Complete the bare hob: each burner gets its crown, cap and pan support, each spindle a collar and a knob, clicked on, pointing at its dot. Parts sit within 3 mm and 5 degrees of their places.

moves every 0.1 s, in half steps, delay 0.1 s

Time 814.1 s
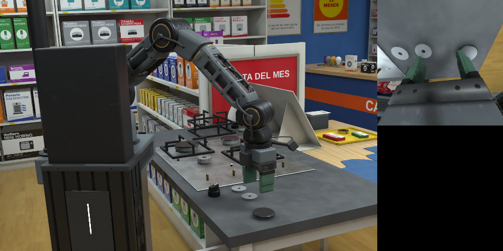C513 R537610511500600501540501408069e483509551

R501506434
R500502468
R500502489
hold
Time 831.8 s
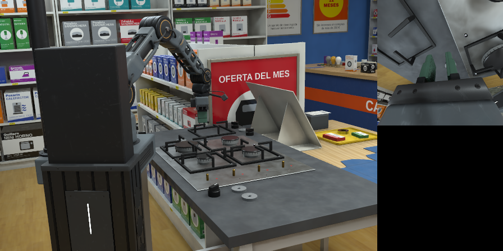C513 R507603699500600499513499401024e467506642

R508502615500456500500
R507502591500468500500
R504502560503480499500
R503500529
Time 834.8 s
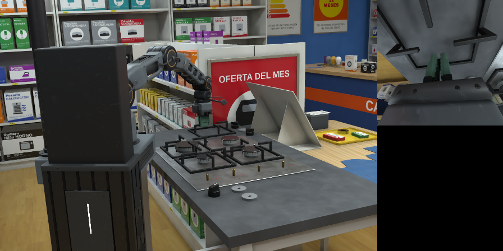C513 R509613720500600499535499406006e469529654

R507436477
R513422451
R523434421
R529460395501502498500
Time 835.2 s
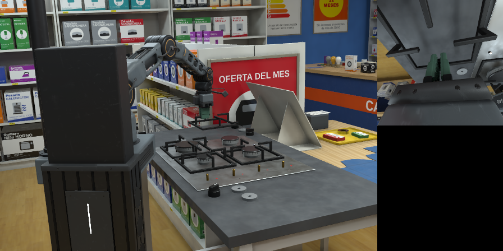C513 R511602713500600500535500406006e469519650

R530482383
R530488381500502500500
R530494381
R532494383500502500500
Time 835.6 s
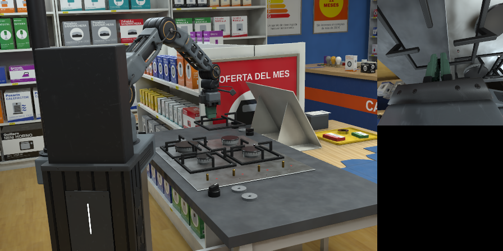C513 R517598689500600500534500406006e470503637

R531494385
R528494393
R523496416499502497500
R515496446
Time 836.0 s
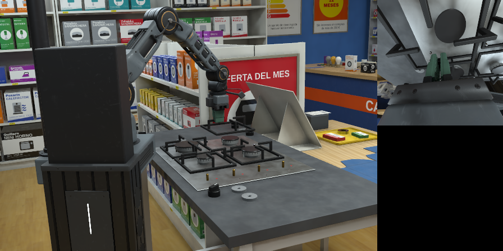C513 R523598664500600500533501406006e472495623

R508496475
hold
hold
hold
R500510500
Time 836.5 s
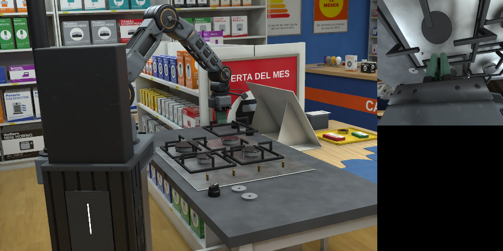C513 R524598660500600500533500406006e473494621

R500524500
R500542500
R500550500
R500546500
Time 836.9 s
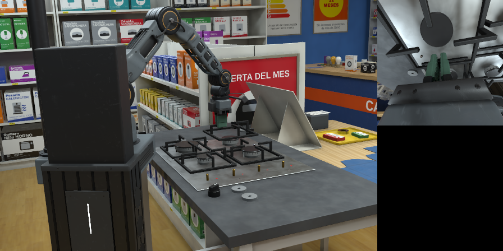C513 R524603660500600500533500406006e475496623

R500532500
R500522500
R500516500
R500508500
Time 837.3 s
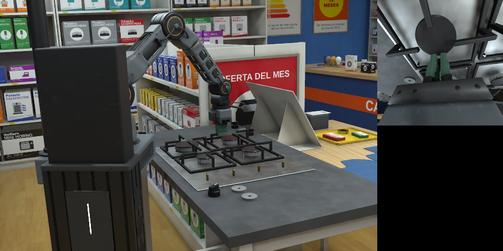C513 R524612660500600500533500406006e478500625

hold
hold
R501502498500500500510
R501502498500500500509
hold
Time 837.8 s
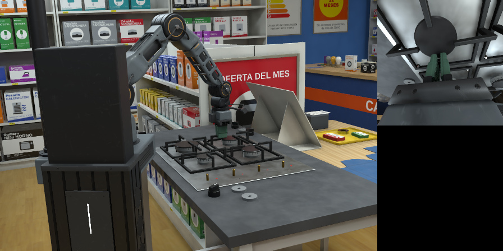C513 R524613660500600500533500406006e478501626

hold
hold
hold
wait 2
R499482502500500500540
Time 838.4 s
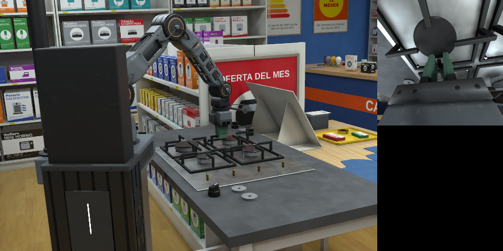C513 R524613660500600500533500406015e478501626

R494464504500500500540
R468454520500500500540
R437460539500500500540
R410474557500502500540
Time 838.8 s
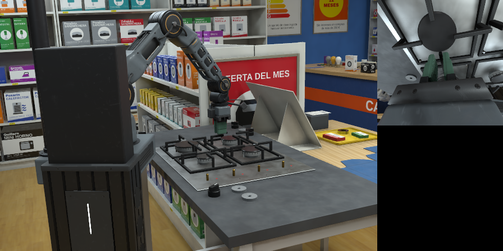C513 R520606663500600500533500406020e472496625

R399490563500502500532
R396498566499502502500
R394502565499504502500
R399512563
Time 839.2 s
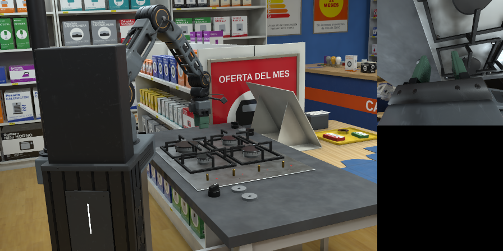C513 R502604674500600500532500405051e464493629

R410524557
R439534538502502501500
R469538518
R491526507
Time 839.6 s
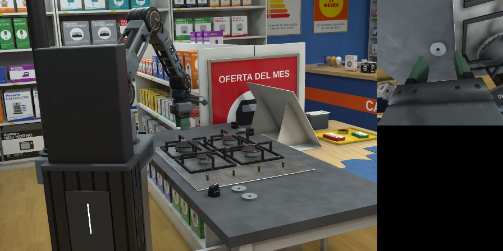C513 R484608685500600500530500405056e457495636

hold
hold
hold
R501514498
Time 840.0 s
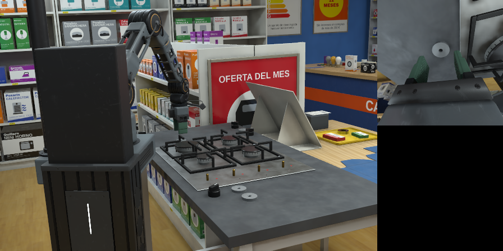C513 R483611686500600500530500404056e457497638

R499530497
R499542497
R500542500
R500534500
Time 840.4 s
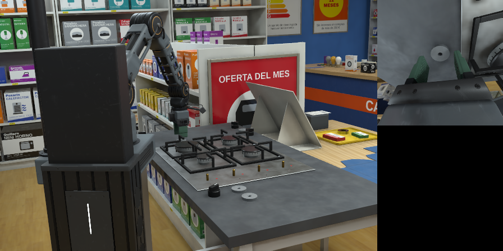C513 R483616686500600500530500404056e458499641

R500524500
R500512500
R500506500
hold
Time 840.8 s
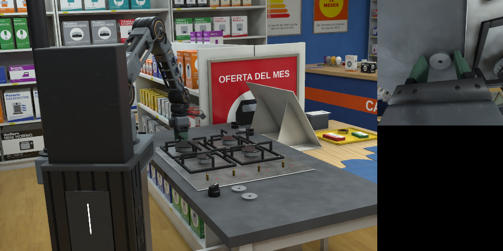C513 R483622686500600500530500404056e460503643

R500500500500500500474
hold
hold
hold
hold
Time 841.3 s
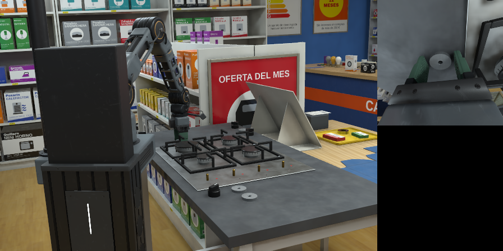C513 R483622686500600500530500404049e460503643

hold
hold
hold
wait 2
R501480498
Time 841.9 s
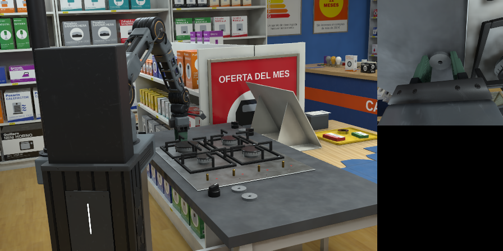C513 R483622686500600500530500404042e460503643

R501458496
R508428486
R518412471
R536420441
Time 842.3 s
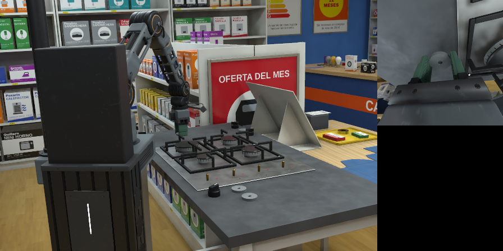C513 R484611684500600501530501404042e458497639

R552444413
R563474396
R565494390
R566504389
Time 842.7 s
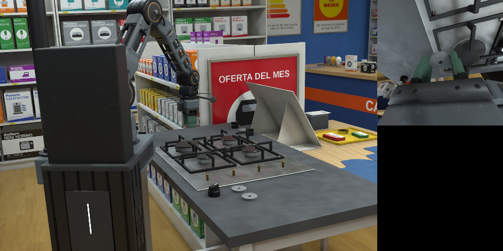C513 R495601666500600501530501404042e459488625

R566506389
R566504389498502499500
R566504389
R566506389
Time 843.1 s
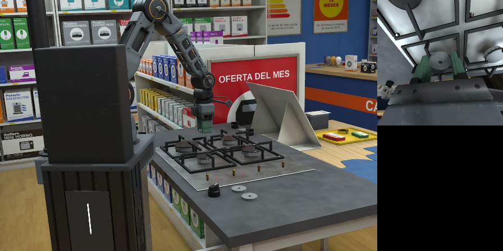C513 R508602643499600501529501404042e465486614

R566506389
R566506389
R566506389
R566504389
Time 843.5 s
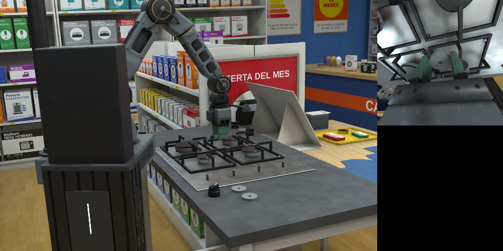C513 R522603620499600501529501404042e471487604

R567504387498502499500
R566506389
R566506389
R565504392
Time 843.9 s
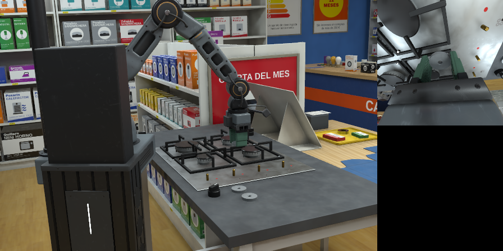C513 R537604594500600500528501404042e481492592

R561504397
R547504420
R530504445
R515502474
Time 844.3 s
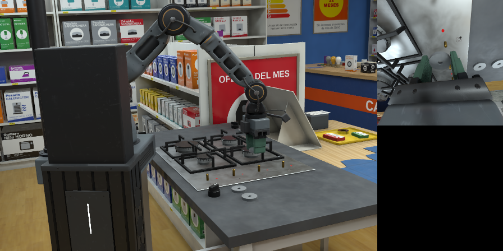C513 R547604579500600500528500404042e485496585

R506502491
hold
hold
R500516500
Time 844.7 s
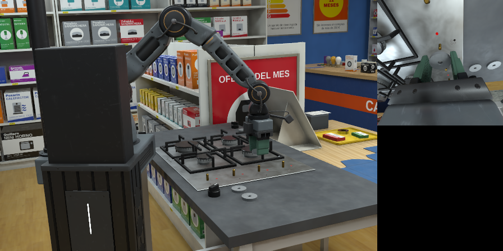C513 R548605576500600500528500404042e487497583

R500534500
R500546500
R500550500
R498544499
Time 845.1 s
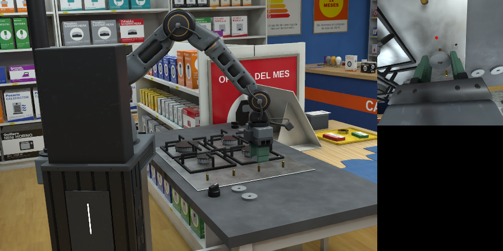C513 R548612576500600500528500404042e489500583

R500536500
R500530500
R500526500
R500514500
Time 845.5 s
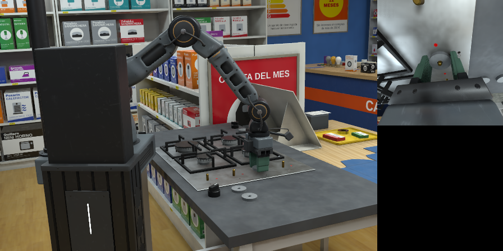C513 R548620576500600500528500404042e493505583

R500504500
hold
hold
R500500500500500500510
R500500500500500500509
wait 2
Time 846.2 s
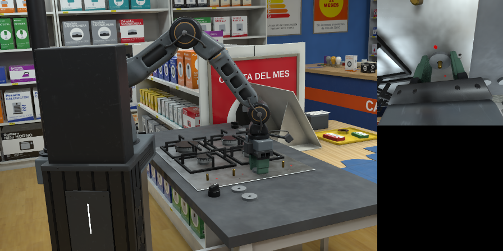C513 R548621576500600500528500404044e494506583

hold
hold
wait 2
R500480500500500500505
R497460492500502500500
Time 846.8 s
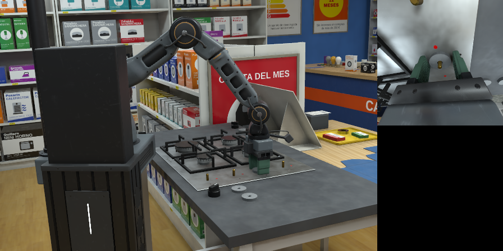C513 R548621576500600500528500404051e494506583

R488444461500508500500
R478444426500516500500
R470464397500534500500
R464488384500552500500
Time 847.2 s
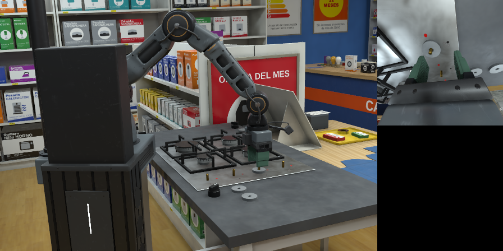C513 R546611569500600500522500402056e488500579

R464504380500562500500
R466506381500564500500
R466508385499560502500
R467508390499554502500
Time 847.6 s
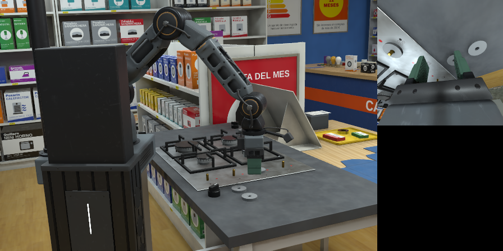C513 R538610544500600500481501402056e484499567

R475504412498540499500
R481502439498522499500
R492502471498508499500
hold
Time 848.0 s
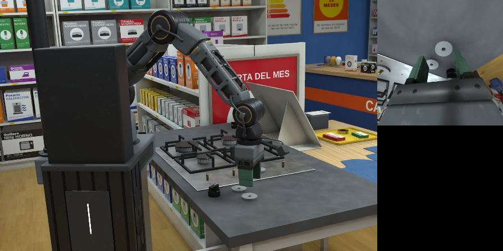C513 R533611525500600500453500412056e482502558

hold
R499500502499500502500
hold
hold
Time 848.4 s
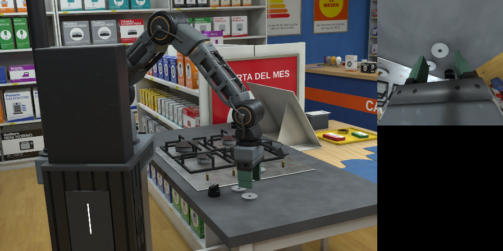C513 R532611524500600500452500412056e482502557

R499514502
R499530502
R499540502
R500540500
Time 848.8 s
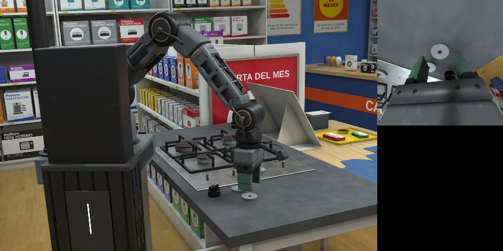C513 R532614525500600500452500412056e483504556

R499536502
R500526500
R500514500501500498500
hold
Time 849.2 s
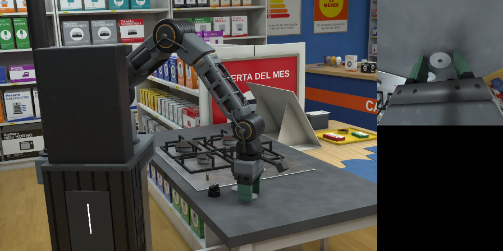C513 R532621525500600500452500412056e486508555

hold
R500500500500500500473
hold
hold
hold
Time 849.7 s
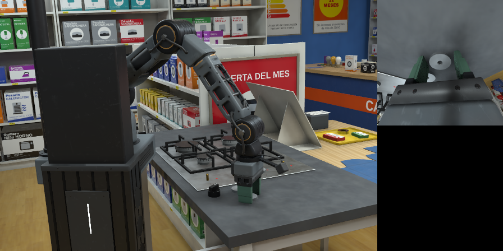C513 R532622525500600500452500412056e486508554

hold
hold
hold
hold
R499482502
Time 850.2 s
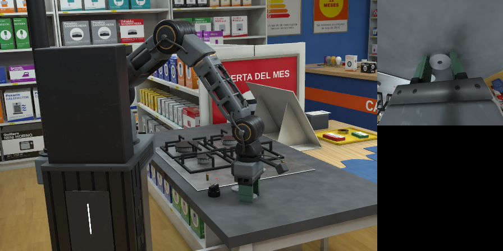C513 R532622525500600500452500412042e486508554

R496462505
R486440520
R472430538
R454440561
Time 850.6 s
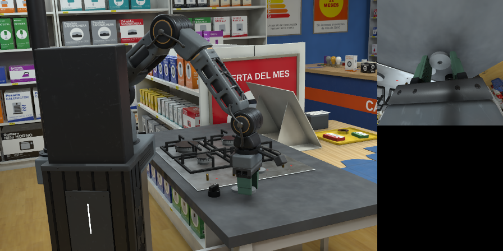C513 R530613527501600500452500412042e480499559

R439462581
R431482591501498503500
R431490593501496503500
R434494590
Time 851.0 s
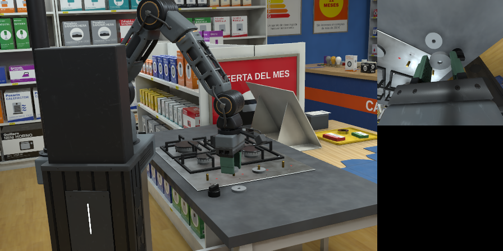C513 R519606542500600500453500412042e473490567

R438496585500498500500
R451498564
R468498543502498501500
R486500520
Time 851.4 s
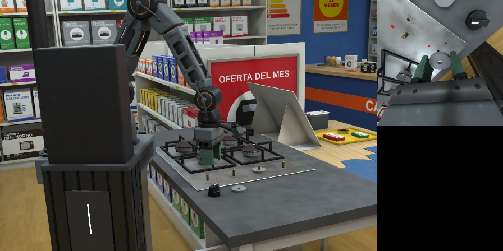C513 R506605559500600499454499411042e465483576

R495500507
hold
R500500500
R500504500
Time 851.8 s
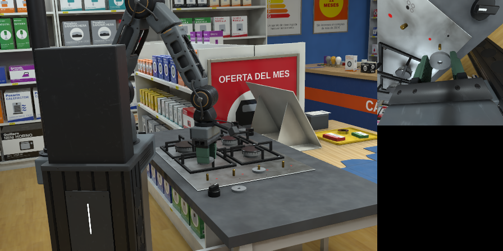C513 R504605561500600500455500411042e464482577

R502518501
R500532500
R500544500
R500550500
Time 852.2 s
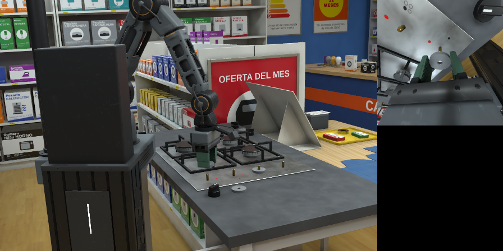C513 R504611561500600500455500411042e469485575

R500544500
R499536502
R499530502
R500526500
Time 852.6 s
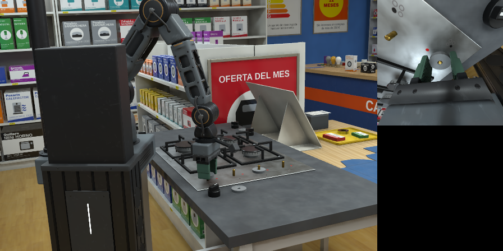C513 R504618561500600500455500411042e475489573

R500514500
R500504500
hold
hold
R500502500498500499510
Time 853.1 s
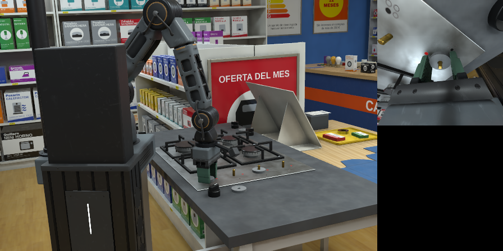C513 R504621561500600500455500411042e477491572

hold
R500502500500500500500
hold
hold
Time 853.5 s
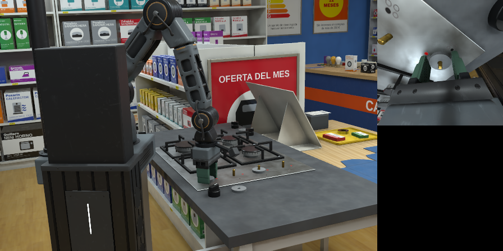C513 R504621561500600500455500411051e477491572

hold
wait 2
R503480497500500500505
R510460491500502500500
R536452465500508500500
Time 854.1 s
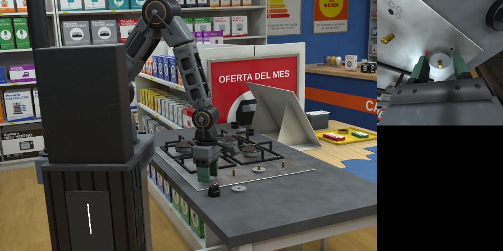C513 R505617561500600500454500411052e474489573

R564458437500514500500
R583474421500524500500
R584490419500530500500
R567498434500524500500
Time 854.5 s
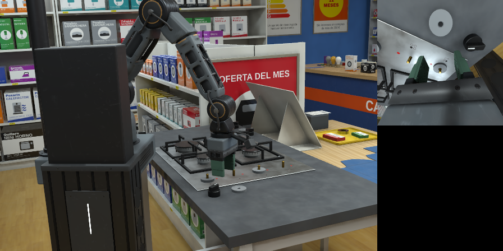C513 R521611546500600500441500419057e477492567

R546500456500514500500
R522500478498506499500
hold
hold
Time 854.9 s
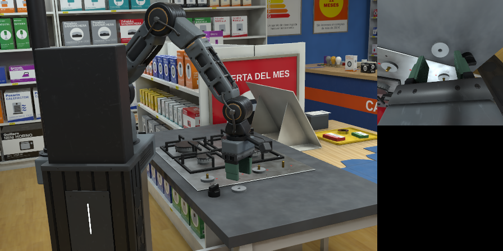C513 R527611540500600500436500423057e479496565

R499500502500500500500
R500502500
R499516502
R499530502
R499540502
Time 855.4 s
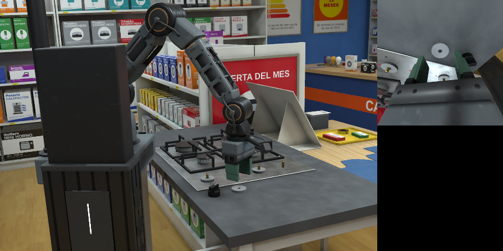C513 R527612540500600500436500424057e480496564

R500542500
R500534500
R500524500
R499514502
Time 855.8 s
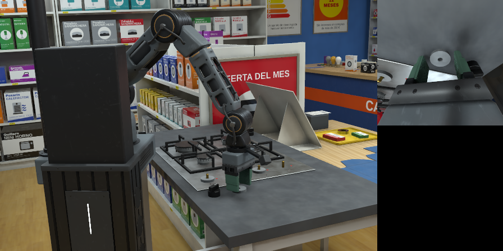C513 R527620540500600500436500423057e484501562

hold
hold
R500498500500500500473
hold
hold
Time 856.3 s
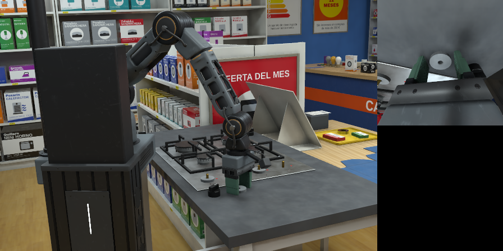C513 R527622540500600500436500423057e485502562

hold
hold
hold
hold
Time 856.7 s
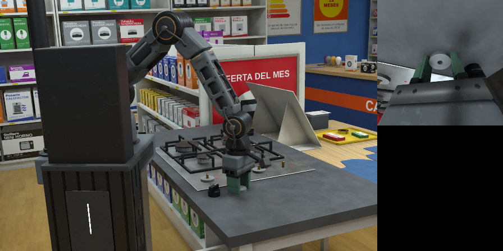C513 R527622540500600500436500424043e485502562

hold
R500486500
R499470502
R498448516
R499434536
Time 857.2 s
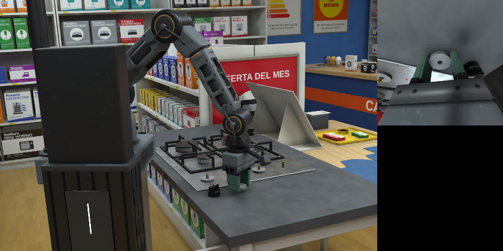C513 R527619540500600500436500423042e483500563

R500438565500496500500
R499454588502492501500
R498472596502490501500
R498486592500492500500
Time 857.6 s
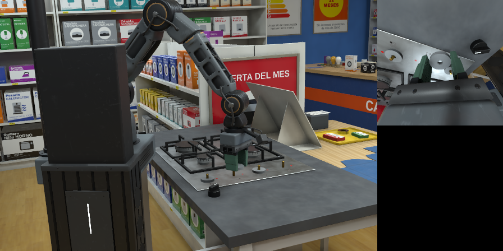C513 R526607553500600500438500422042e477491572

R499494573500494500500
R500498549
R501500524502498501500
hold
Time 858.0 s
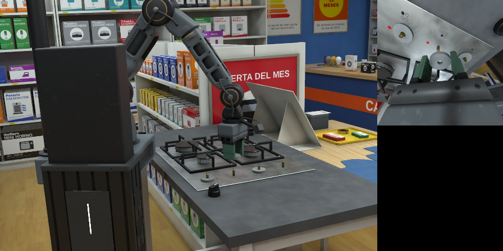C513 R526605569500600500441500419042e475488580

R500500500
hold
R500502500
R500516500
